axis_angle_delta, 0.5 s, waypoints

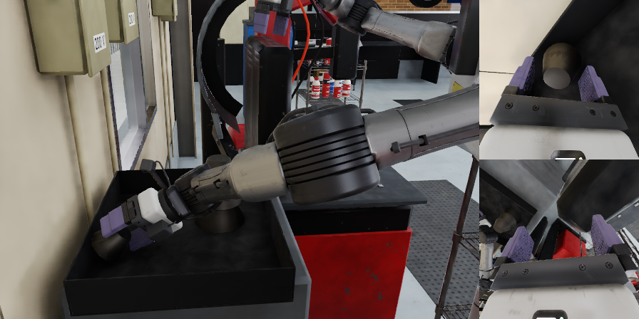R 542 -273 388, 15 6 -99, -36 -93 -11, 94. L 707 315 58, 82 28 -50, -23 -64 -74, 72. Base. Camera 336 876 467, 23 -90 -38, -97 -25 0

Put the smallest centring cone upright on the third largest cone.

right position: 0.0 0.0 0.0
left position: 0.3 0.3 -0.3; rotation: -0.87 -0.20 0.46 50.5; gripper: 7.9
